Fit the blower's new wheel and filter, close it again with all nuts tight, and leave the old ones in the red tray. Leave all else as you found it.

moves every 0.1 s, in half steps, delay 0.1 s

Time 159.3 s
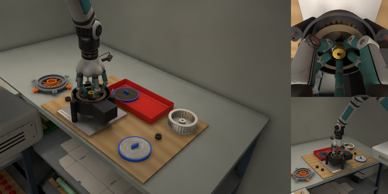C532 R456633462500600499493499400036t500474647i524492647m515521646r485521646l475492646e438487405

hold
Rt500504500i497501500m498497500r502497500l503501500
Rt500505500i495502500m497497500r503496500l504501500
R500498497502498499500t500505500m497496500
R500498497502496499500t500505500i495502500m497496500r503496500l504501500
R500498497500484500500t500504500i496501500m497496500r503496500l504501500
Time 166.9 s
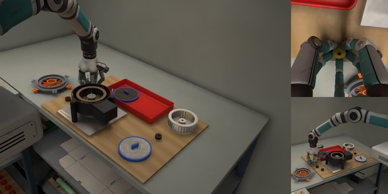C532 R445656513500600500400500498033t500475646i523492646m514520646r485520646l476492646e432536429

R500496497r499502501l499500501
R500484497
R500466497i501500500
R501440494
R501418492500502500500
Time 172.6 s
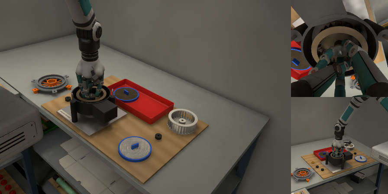C532 R456631462500600500417500557036t500526630i520494654m514521656r487522656l480492654e437484403

R496428515499490498500
R492440536500484500500
R486458558500480500500
R483476583500478500500
R481488600500476500500
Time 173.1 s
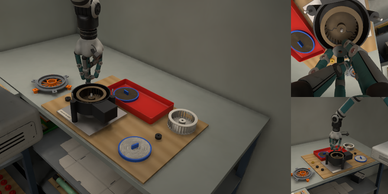C532 R454616470500600500412500547036t500526630i520494654m514521656r487522656l480492654e434481400

R477494608500476500500
R478500607500476500500
R480512593501476502500
R484528578503476500500
R488552560503476500500
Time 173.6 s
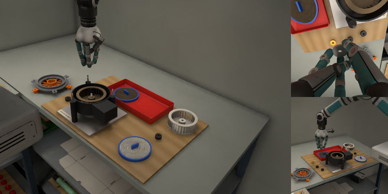C532 R448616498500600499403500526036t500526630i520494654m514521656r487522656l480492654e432497414

R489572546503476500500
R493582533502476499500
R495582524502478499500
R496568515501482502500
R499548508501488502500
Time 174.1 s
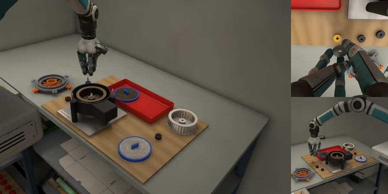C532 R445637511500600499400500502036t500526630i520494654m514521656r487522656l480492654e431522426

R500524503503494500500
hold
hold
hold
R503522498
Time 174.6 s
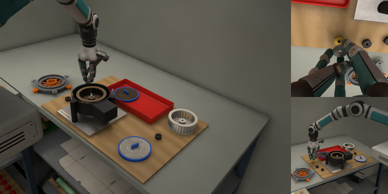C532 R445642512500600500400500498036t500526630i520494654m514521656r487522656l480492654e431525427

R503544498
R503548498
R502532499
R500516497
hold
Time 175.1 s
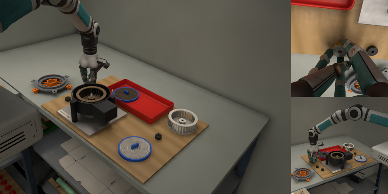C532 R445651513500600500400500498036t500526630i520494654m514521656r487522656l480492654e432532428

hold
hold
hold
Ri502499500m502502500r496500500l498499500
Rl497501500
Ri502499500r497501500l497502500
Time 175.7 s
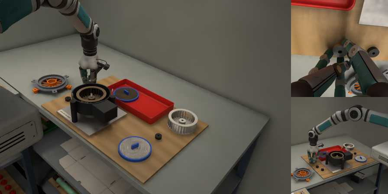C532 R445652513500600500400500498036t500526630i521494654m515522656r486522656l480492654e432533428

Ri502499500m502502500r498502500l497501500
Ri502499500
Ri502499500m502502500r499502500l498499500
Ri502499500r499502500l498499500
Ri502499500m502502500r499502500l498499500
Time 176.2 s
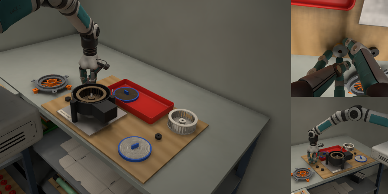C532 R445652513500600500400500498041t500526630i524492654m518525656r483524656l476493654e432533428

Ri502499500r498502500l498499500
Ri502499500m502502500l498499500
Ri502500500r498502500l498499500
Ri503500500m501502500r499502500l498499500
R500496497m501502500r499502500l498499500
R500484497i502499500m501502500r499502500l498499500
R500466497i502499500m502502500r499502500l498499500
R501442494i502499500r499502500l498499500
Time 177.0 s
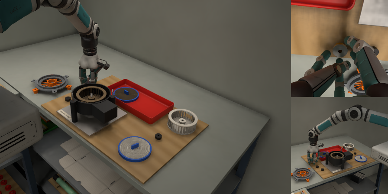C532 R445651513500600500400500498047t500526630i528491654m520528656r480528655l472491654e432532428

R503422490500502500500i502499500m502502500r498502500l498499500
R504400485500510500500i502499500m501502500l498499500
R504392479500518500500i502499500m501502500r498502500l498500500
R505398471500522500500i502499500m501502500r499502500l498500500
R507414462497524500500i502499500m501502500r499502500l498500500
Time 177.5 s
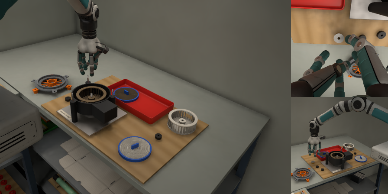C532 R446629510500600501400500505052t500526630i531490654m522531656r478530655l469490654e432514423

R508436448497526500500i502499500m502502500r499502500l498499500
R514456432498526501500i502500500r499502500l498499500
R519476413500526500500i502500500m502502500r499502500l498499500
R521488396500526500500i502500500m501502500r498502500l498499500
R521496389498526501500i502499500m501502500l498499500
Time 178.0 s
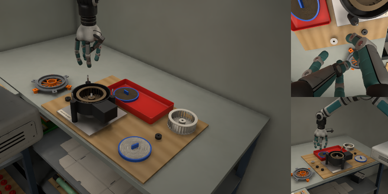C532 R450614492500600500405500531056t500526630i534489654m525534656r476533656l466489654e433490409

R521498389498524501500i502499500m501502500r498502500l498499500
R520502397500524500500i502499500m501502500l498499500
R518506411500524500500i502499500m501502500r499502500l498500500
R513512435497520500500i502499500m502502500r499502500l498500500
R509516456497514500500i502499500r499502500l498500500
